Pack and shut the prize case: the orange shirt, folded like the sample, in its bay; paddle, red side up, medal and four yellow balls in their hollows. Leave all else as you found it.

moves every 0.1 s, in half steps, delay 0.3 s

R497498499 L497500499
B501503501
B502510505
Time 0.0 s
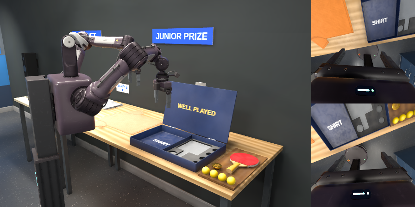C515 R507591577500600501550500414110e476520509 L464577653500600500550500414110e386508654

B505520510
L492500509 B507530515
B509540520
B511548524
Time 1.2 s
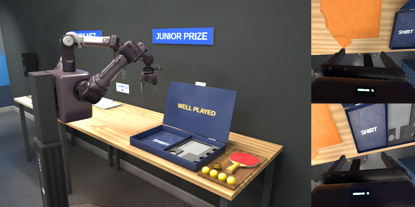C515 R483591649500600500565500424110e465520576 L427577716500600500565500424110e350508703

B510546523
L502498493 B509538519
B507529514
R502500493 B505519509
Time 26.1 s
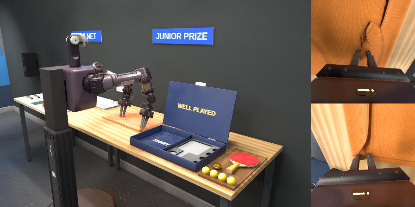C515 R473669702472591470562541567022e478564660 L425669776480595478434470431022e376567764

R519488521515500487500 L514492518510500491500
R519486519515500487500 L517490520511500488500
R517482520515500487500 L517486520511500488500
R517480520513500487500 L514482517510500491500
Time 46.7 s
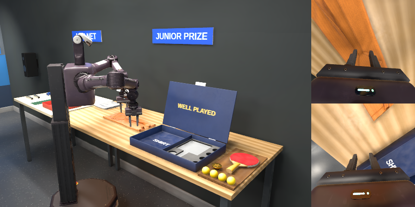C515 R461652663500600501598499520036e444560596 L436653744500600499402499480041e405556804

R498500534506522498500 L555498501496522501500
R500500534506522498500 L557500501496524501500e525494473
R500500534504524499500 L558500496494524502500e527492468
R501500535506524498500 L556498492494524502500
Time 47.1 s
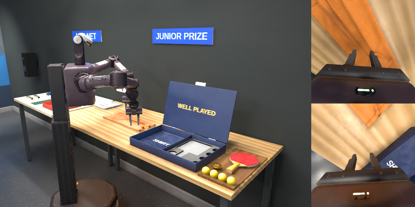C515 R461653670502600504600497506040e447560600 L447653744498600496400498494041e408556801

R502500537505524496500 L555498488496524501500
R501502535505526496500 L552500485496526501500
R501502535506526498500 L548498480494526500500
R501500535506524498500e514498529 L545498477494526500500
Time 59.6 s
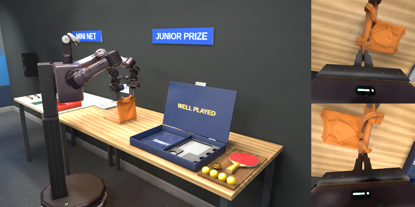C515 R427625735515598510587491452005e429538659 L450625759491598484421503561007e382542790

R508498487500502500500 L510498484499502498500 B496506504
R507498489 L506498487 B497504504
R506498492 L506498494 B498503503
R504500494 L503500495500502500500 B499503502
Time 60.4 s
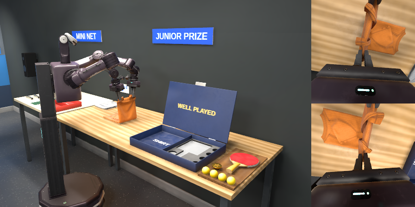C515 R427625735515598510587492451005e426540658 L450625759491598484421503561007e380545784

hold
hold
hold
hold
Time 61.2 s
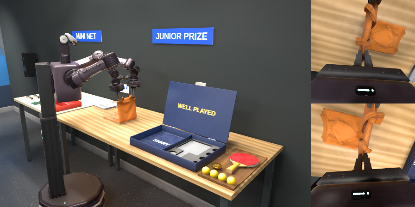C515 R426625736515598510587492452005e426538659 L450625760491598484421503561007e379545786

R474514523497496499500 L472516524
R474516523499498498500 L472518524
R473520526499498498500 L470520524497500499500
R469522529499496498500 L469522527
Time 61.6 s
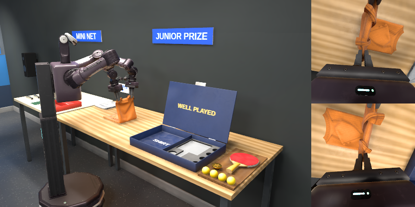C515 R422628741516598509588490454005e426536667 L445628765492598484420504560007e377544796

R467524529497496497500 L468524531497498499500
R467526529497496497500 L467524529
R467528529 L467528529499500498500
R467530529499496498500e495510556 L467530529499500496500
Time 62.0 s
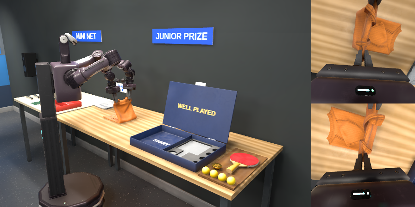C515 R416633747517598508589488455005e427537678 L439633771493598482420505560007e373546807

R467532529497496497500 L467532529
R467532529497496497500 L467532529497498499500
R469534529497496499500 L469534529497498499500
R471536526497496499500 L469536529497498499500
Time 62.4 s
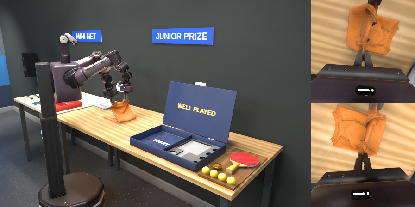C515 R409640754519598506590486458005e426539691 L432640778495598482420507560007e368548817

R472536524499496496500 L473536526497500497500
R472536524499496496500 L473536526
R474536523497496497500 L474536523499498498500
R476536523 L476536523499498498500
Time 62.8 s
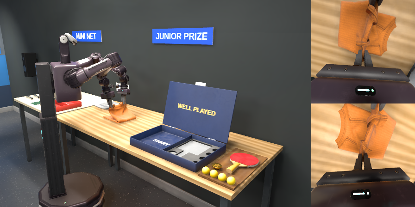C515 R403648760520598505590483460005e424544703 L426648785496598479420510559007e363553825

R479536519497496499500 L477536520499500496500
R480534517497496497500 L480532517497500497500
R482532514 L480532517e489510512
R483530514499498498500 L484530516499498498500
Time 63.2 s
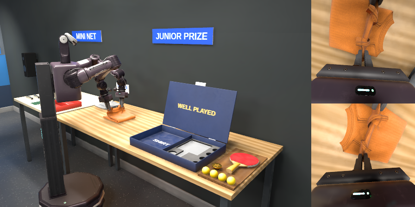C515 R398657766522598503591481463005e420550714 L421657790498598478420512558007e358557830

R485526513499496498500 L487526511499498498500
R487524511497496499500 L487526511497500499500
R488522508497498499500 L489522510
R489520506499498498500 L490518507499498498500
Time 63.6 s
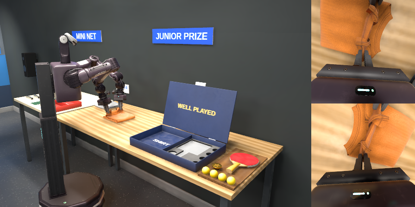C515 R395664769523597502591479465005e417555721 L418664794499597477419513558007e356560833

R494510502499498498500 L492510502
hold
hold
hold
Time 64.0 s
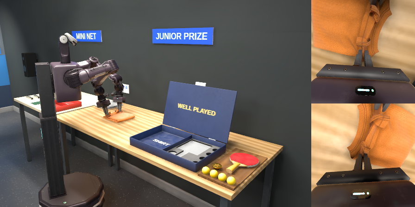C515 R393668771524597501591477467005e414558725 L416668796501597475419515557007e354562835

hold
R498500501503500501540e510510493 L500498500502504499540
R496500501506502504540e517518486 L498498501503506501540
R496500499506502506540 L497498499503506501540
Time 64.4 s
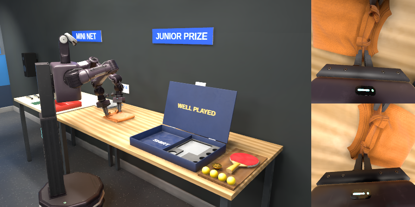C515 R393668771524597501592477467005e414558725 L416668796501597476419515557007e354562835

R496500501506500506540e521520481 L496500499503506501540
R495500504506500506540 L494498502503508501539
R497500503507502508528 L494498502503508501500
R496500501506502506500 L496500499504508501500
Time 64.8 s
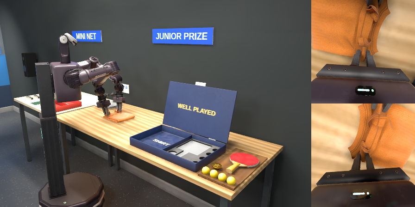C515 R392668772521598505592482465029e418562721 L415668796499597477422513561032e355561834

R496500499506502504500 L497500499504506501500
R496502501503500503500 L497502499
R500506500 L497504499
R499510498 L497508499
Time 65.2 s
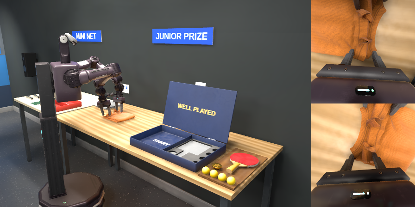C515 R392668773516598509592488463057e421563718 L415668797497598480426511566057e356560833

R499510498 L499510498
R499510496 L499510498
R499510496 L499510498
R499510498 L499510496
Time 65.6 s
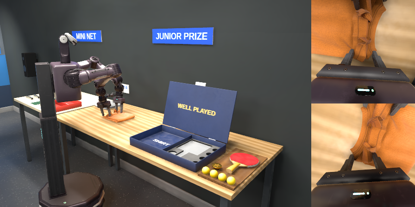C515 R392670773515598509592489463057e421565718 L414670797497598480426511566057e357561833

R499510498 L499508496
hold
L497504499
R499506498501500502497
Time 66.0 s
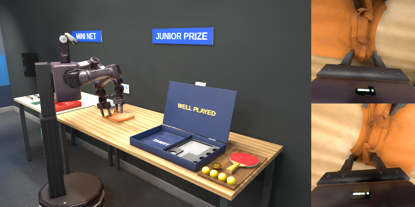C515 R392672773516598509592488463057e421566719 L414672797497598480425511566057e357562833

R499506498501500502490
R499506498501500502490
R497506499501500502505
R496508499501500504509
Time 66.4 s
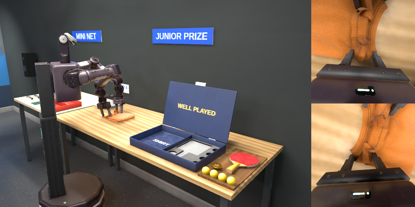C515 R392672773517598509592488463054e421566719 L414672797497598480425512566057e357563833

hold
hold
hold
R499506496
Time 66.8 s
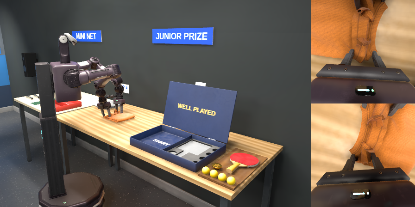C515 R391672773516598509592488463059e421566719 L414672797497598480425512566057e357563833

hold
R501506497500500500494 L499504496501500502494
R503506495497500499500 L501504496497500499500
R501508496497500499495 L503504495497502497490
R503508497497500499500 L503502495497502499500
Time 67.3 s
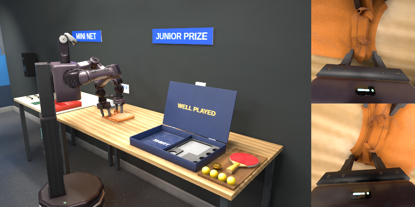C515 R392672773517598509592487463052e420566719 L415672797497598479425512566057e357563833

R503506495498500501494 L502502493497500499490
R503506495498500501500 L500504494
R501508496497500499495 L501504496499500498495
R504508494497500499500 L503504495497500497500
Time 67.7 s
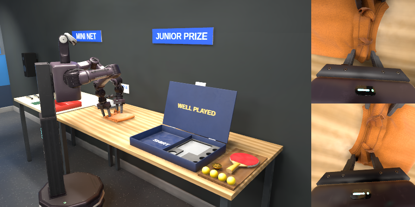C515 R393672773520598507592484464042e419565720 L416672796499597477426515566042e356563834

R503506495496500499495 L501504496497500497495
R504506494495500497500 L503504495497500497500
R503508495497500497494 L503504495497500497494
R504508494495500497500 L502504493497500497500
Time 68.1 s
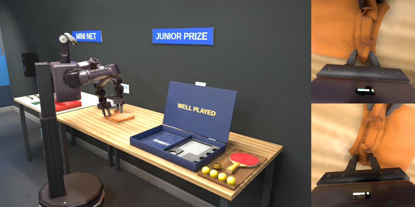C515 R394672772522597505591481464033e418565722 L416672795502597475427519565033e355564835

R504508494494500496494 L502504493494500496495
R504508494494500494500 L503504495494500494500
R504508494491500492494e480502521 L503504495493500492494
R504508494489500493500e474500525 L503502495493500492500
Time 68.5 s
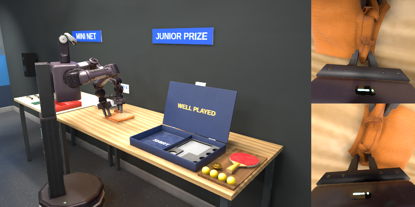C515 R395672772525597501591477465023e416565724 L417672794505596472427523565024e353565836

R503508495492500494500e481506519 L503504495494500494500
R503508495497500497500
hold
R502508493500500500491 L501504496500500500491
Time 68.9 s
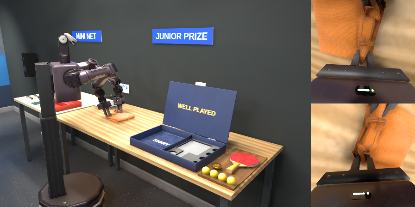C515 R396672772531595495589469466018e412565729 L418672794511594467429531563019e350566838

R503508495500500500491 L499504496500500500491
R501510496499500503494 L497504499500500500494
R500508494499500503494 L497506499500500500494
R498508494500500500494 L497506499500500500494
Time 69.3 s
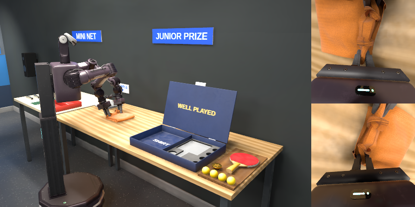C515 R396672772533594494588467466012e411565729 L418672794512593466429532563013e349567839

L497506499501500502494
L497506499501500502495
hold
hold
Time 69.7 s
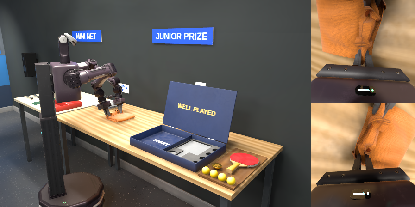C515 R396672772533594494588467466009e411565729 L418671793512593465429533563011e349567839

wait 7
R500502494499500504500 L497500499503500501500
R500494494502498506500 L497492499503500503500
R500486494504500505500 L501484496504500505500
R502478493504500505500 L502478493506500504500
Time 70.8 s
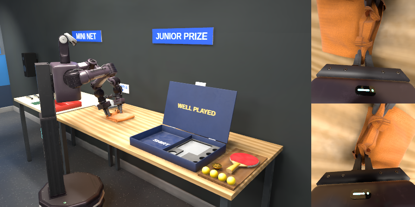C515 R396672772533594494588467466009e411565729 L418671793512593465429533563011e349566839

R503474491504500505500 L504472492505500503500
R505472490504500505500 L506470492503500503500
R507470489503500503500 L509470489503500503500
R510472486503500503500 L511472488503500503500e520480483
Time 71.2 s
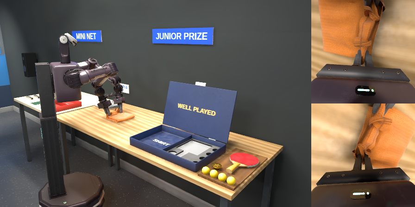C515 R397668771530595497589471466008e415562725 L419668793509594468428528563010e351564837

R512474486504500505500 L512472486503500503500
R514474485504500505500 L514474485506500504500
R513476483503500503500 L513476483
R513478483503500503500 L513478483503500503500
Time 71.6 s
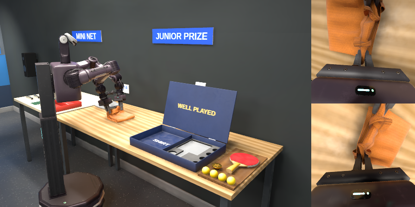C515 R399662769527596499590475465008e419558718 L421662791506595470427525564010e354559835

R512482486 L512482486
R510486486501500502500e510486478 L510484486503500501500
R506492492501500502500 L506490492
hold
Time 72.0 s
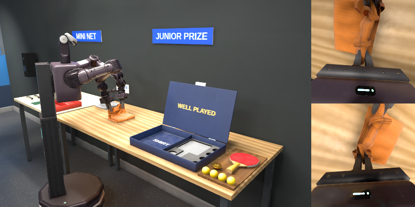C515 R402657766524597502591478464008e423555712 L424657788504596473427521565010e358557831

hold
hold
R499500496
hold
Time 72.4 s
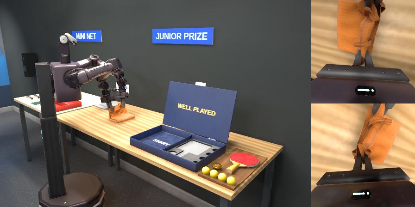C515 R404655765523597502591479464008e424553710 L425655787503596473427520565010e358556830

hold
hold
R504490492 L504490494503500503500
R510482484499500498500 L511482490506500506500
R515478481e502472480 L514476485506500506500
